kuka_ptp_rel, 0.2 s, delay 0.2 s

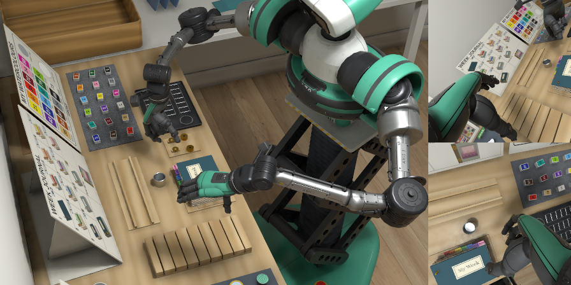R joints 42 60 -36 114 70 -99 112, 437 -232 103, -16 62 -77, 25 -73 -64, 41, tips 15 4 124, 16 77 108, 6 44 74, -10 41 66, -22 39 59. L joints 70 52 -58 106 84 -54 -9, 539 90 206, 12 -19 -98, -56 80 -22, 96, tips 15 12 123, 21 -106 124, 4 -106 125, -13 -107 122, -28 -104 102. Torso joints 243. Base. Camera 1242 1022 1553, -44 -56 -70, -79 61 1

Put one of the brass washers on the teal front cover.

R: PTP_REL {A1 -1.26, A2 2.61, A3 0.00, A4 2.39, A5 -2.27, A6 5.39, A7 -11.15}
R: GRIP(21.5)
R: SET_thumb({thumb_x 1.3, thumb_y 6.0, thumb_z -2.1})
R: SET_index({index_x 0.8, index_y -2.3, index_z 0.0})
